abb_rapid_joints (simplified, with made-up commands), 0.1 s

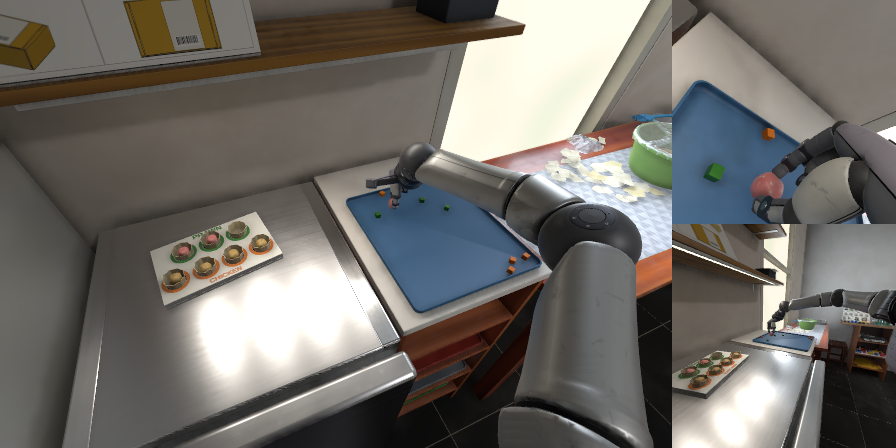R joints 107 57 57 71 -102 -47 46, 619 -390 55, 0 0 -100, 92 -40 0, 10, tips 13 23 104, 13 55 105, 5 37 59, -9 34 52. Torso joints 737. Base. Camera 126 -34 563, 65 -27 -71, -38 -92 0
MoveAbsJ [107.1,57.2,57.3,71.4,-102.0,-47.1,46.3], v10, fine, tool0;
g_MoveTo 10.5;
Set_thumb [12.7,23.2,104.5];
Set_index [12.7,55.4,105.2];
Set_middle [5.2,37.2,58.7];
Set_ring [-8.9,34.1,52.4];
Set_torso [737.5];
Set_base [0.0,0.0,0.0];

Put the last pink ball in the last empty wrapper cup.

MoveAbsJ [109.7,53.3,58.2,74.6,-101.2,-50.0,47.2], v300, fine, tool0;
g_MoveTo 0.0;
Set_thumb [12.8,25.7,103.8];
Set_index [12.9,52.9,104.6];
Set_middle [5.1,37.1,59.0];
Set_ring [-8.9,34.1,52.3];
Set_base [-0.1,-0.1,0.0];
